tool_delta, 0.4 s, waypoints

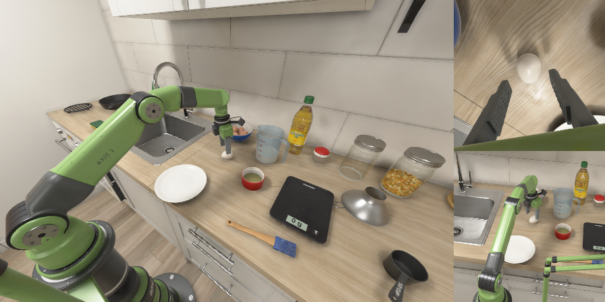R -6 434 604, 8 100 4, 38 0 -93, 59. Camera 1401, 0 60 80, 100 0 0

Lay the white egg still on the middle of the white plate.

R509501535498500519500
